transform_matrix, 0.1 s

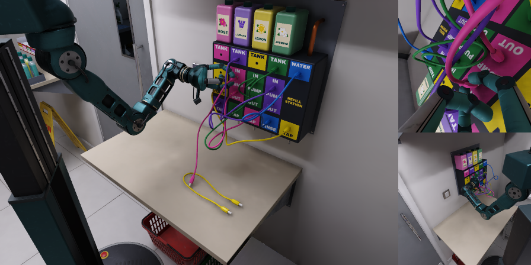R 605 127 1288, 97 -24 -8, 23 97 -10, 23, tips 0 29 106, 13 8 150, -13 7 150. Base. Camera 338 -815 1713, 12 82 -56, 99 -16 -2
matrix: -0.102 0.229 0.968 0.605 -0.075 0.969 -0.237 0.127 -0.992 -0.097 -0.082 1.288; gripper: 0.023; thumb: 0.000 0.029 0.106; index: 0.013 0.008 0.150; middle: -0.013 0.007 0.150
base: 0.000 0.000 0.000

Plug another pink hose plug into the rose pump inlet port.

matrix: -0.104 0.223 0.969 0.609 -0.077 0.970 -0.231 0.130 -0.992 -0.099 -0.084 1.287; gripper: 0.008; index: -0.008 -0.005 0.136; middle: 0.009 -0.006 0.134
